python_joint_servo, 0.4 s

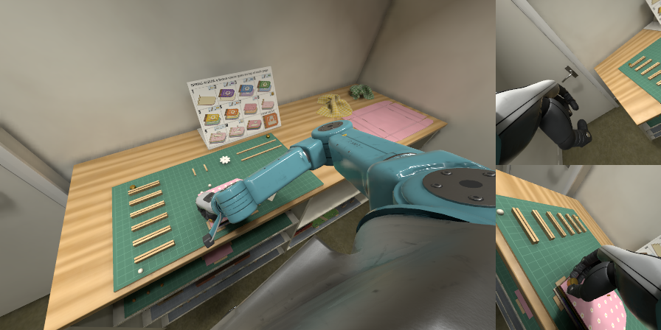R joints 65 42 -94 130 19 -80 84, 392 -111 58, 0 1 -100, 98 18 0, 11, tips 15 33 125, 24 59 126, 7 59 125. L joints 77 94 -30 121 95 -91 29, 362 417 407, 0 0 -100, -100 0 0, 13, tips 17 -27 107, 17 -67 108, 6 -44 74. Torso joints 335. Base. Head -37 47. Camera 122 -48 571, 54 -41 -73, -60 -80 0
right.servo_j([1.136, 0.736, -1.640, 2.261, 0.340, -1.399, 1.467])
right.gripper.move(0.011)
right.move_thumb(0.015, 0.033, 0.125)
right.move_index(0.024, 0.059, 0.126)
right.move_middle(0.007, 0.059, 0.125)
left.servo_j([1.346, 1.647, -0.532, 2.117, 1.660, -1.595, 0.509])
left.gripper.move(0.013)
left.move_thumb(0.017, -0.027, 0.107)
left.move_index(0.017, -0.067, 0.108)
left.move_middle(0.006, -0.044, 0.074)
torso.move(0.335)
base.move(0.000, 0.000, 0.000)
head.move(-0.644, 0.821)

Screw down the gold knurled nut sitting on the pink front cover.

right.servo_j([1.025, 0.523, -1.531, 2.172, 0.324, -1.880, 1.869])
right.gripper.move(0.000)
right.move_thumb(0.017, 0.051, 0.119)
right.move_index(0.022, 0.052, 0.123)
right.move_middle(0.006, 0.051, 0.121)
left.servo_j([1.345, 1.648, -0.533, 2.119, 1.659, -1.592, 0.510])
left.move_index(0.018, -0.067, 0.108)
